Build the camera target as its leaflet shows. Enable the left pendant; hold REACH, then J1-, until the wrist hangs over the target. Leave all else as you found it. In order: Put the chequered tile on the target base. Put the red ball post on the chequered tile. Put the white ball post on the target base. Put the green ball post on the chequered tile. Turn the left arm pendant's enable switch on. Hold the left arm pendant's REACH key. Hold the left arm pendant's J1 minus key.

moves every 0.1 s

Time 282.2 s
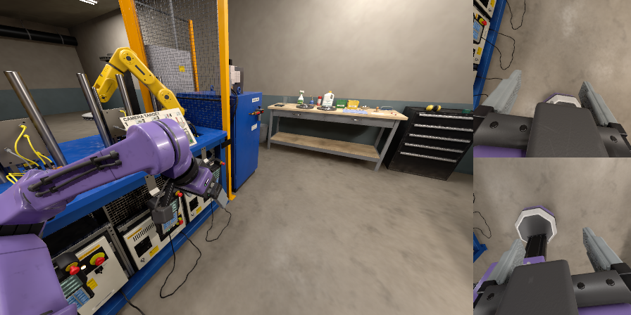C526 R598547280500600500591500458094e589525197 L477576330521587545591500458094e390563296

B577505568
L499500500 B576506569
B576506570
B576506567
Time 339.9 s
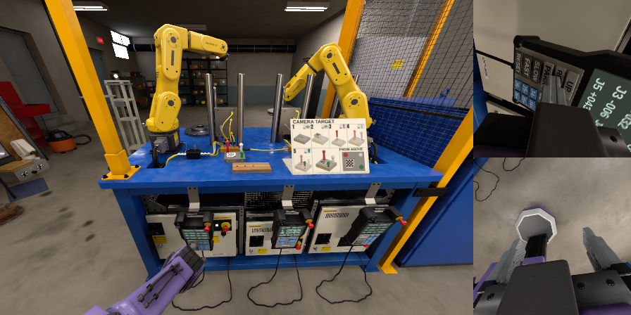C526 R598547280500600500591500458094e591525203 L435718396497532595499405532000e459626313

hold
hold
hold
hold
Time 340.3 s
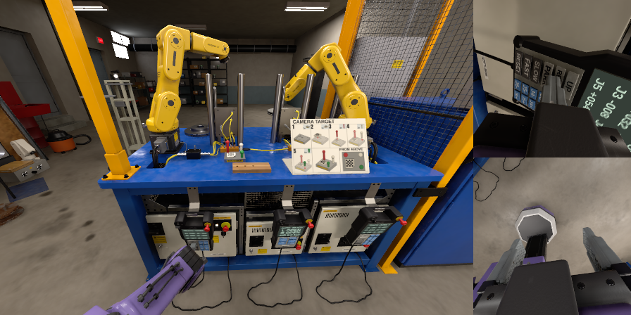C526 R598547280500600500591500458094e591525203 L435718396497532595499405532000e459626313

hold
hold
hold
hold
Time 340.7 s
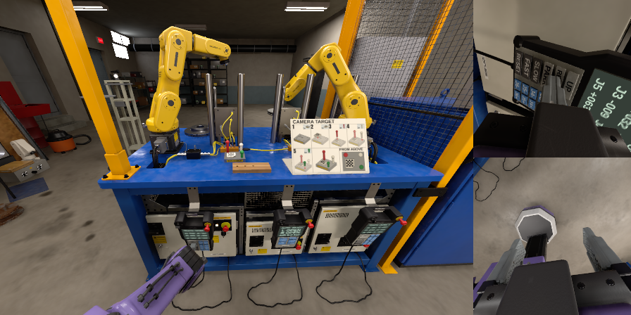C526 R598547280500600500591500458094e591525203 L435718396497532595499405532000e459626313

hold
hold
hold
hold
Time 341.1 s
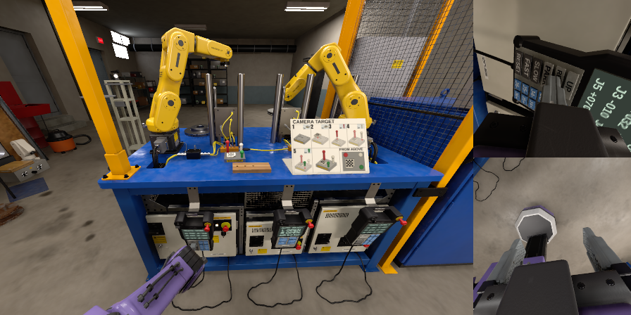C526 R598547280500600500591500458094e591525203 L435718396497532595499405532000e459626313

hold
hold
hold
hold
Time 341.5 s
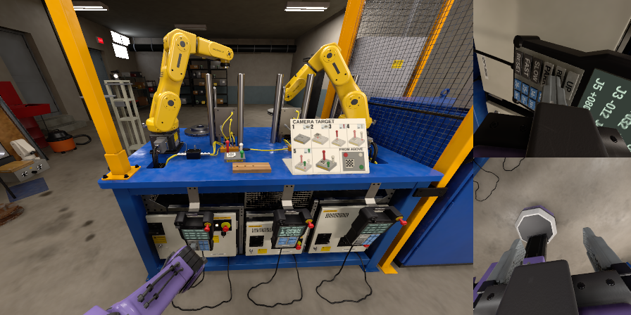C526 R598547280500600500591500458094e591525203 L435718396497532595499405532000e459626313

hold
hold
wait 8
L514493493500501500500
L527486488
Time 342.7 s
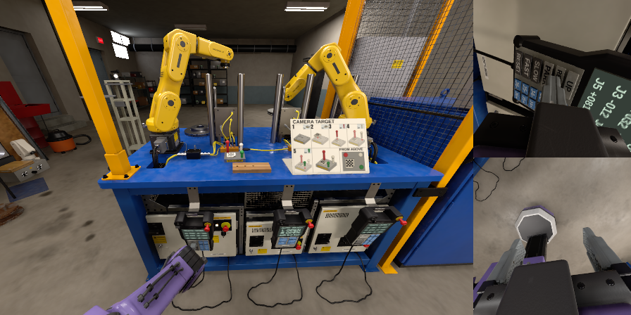C526 R598547280500600500591500458094e591525203 L436718395497532595499405532000e460625313

L531484492
L524486502
L514492509e504492503
L506495511
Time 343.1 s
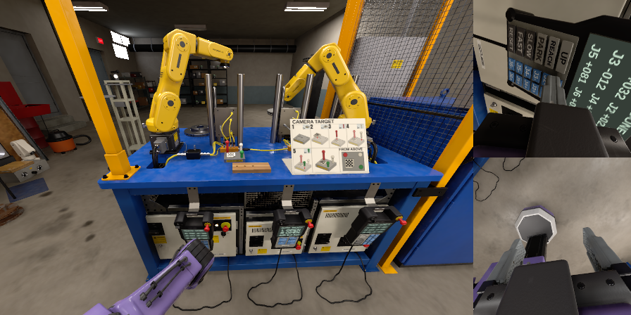C526 R598547280500600500591500458094e591525203 L445713395498532595499405532000e467619315

L501498510
L500497511
L500498510
L500498509
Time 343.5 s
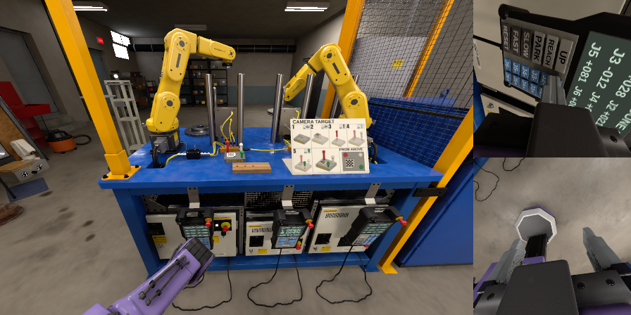C526 R598547280500600500591500458094e591525203 L445712398498532595499405532000e466619315

L500499507
hold
hold
hold
